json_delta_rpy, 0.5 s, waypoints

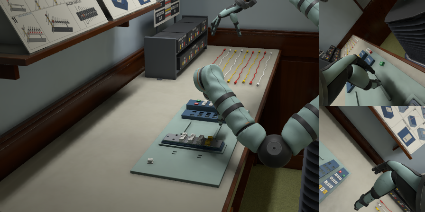R 517 -135 1094, 0 0 -100, 100 0 0, 81, tips 13 -10 103, 18 89 104, 3 90 105. L 477 151 867, -1 -3 -100, 17 98 -3, 11, tips 13 -23 105, 13 -56 105, 6 -36 60. Base. Camera 284 1442 1429, 28 -89 -37, -96 -30 -2

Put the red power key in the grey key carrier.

{"right": {"position": {"x": 0.0, "y": -1.2, "z": 0.2}}, "left": {"position": {"x": -47.8, "y": -168.6, "z": -8.6}, "rotation": {"roll": -0.7, "pitch": 0.1, "yaw": -10.3}, "thumb": {"thumb_x": 0.1, "thumb_y": 0.4, "thumb_z": 0.0}, "index": {"index_x": -0.1, "index_y": 0.0, "index_z": 0.0}, "middle": {"middle_x": 0.0, "middle_y": -0.1, "middle_z": 1.4}}, "base": {"forward": 0.0, "left": -0.2, "turn_left": 0.0}}
